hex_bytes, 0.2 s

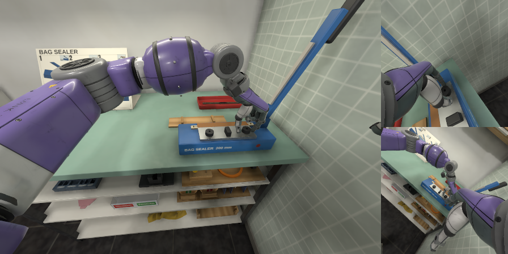R 217 74 46, 0 100 0, -26 1 97, 96, tips 15 -12 123, 21 106 124, 4 106 125, -13 107 122. L 180 252 321, -1 100 0, -99 -1 -10, 18, tips 16 -23 125, 15 -71 125, 7 -43 73, -10 -40 65. Base. Head 22 37. Camera 335, 0 61 80, 100 0 0

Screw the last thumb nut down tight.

8008008008008008000008008008008008008008008008008008008008098038048027FF384CDB800800800800800800800803812800800800800800800800800
